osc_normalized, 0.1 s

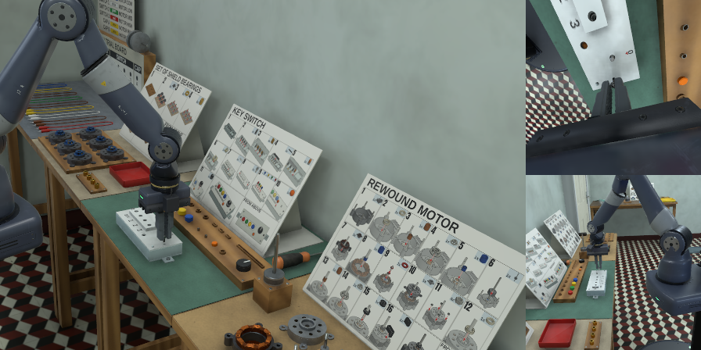R 352 -301 63, 0 0 -100, 97 -26 0, 8. Base. Camera -453 -1259 747, 71 59 -38, 66 -75 8

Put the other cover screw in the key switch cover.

[0.001, -0.003, -0.015, 0.000, 0.000, 0.000, 0.89, 0.000, 0.000, 0.000]
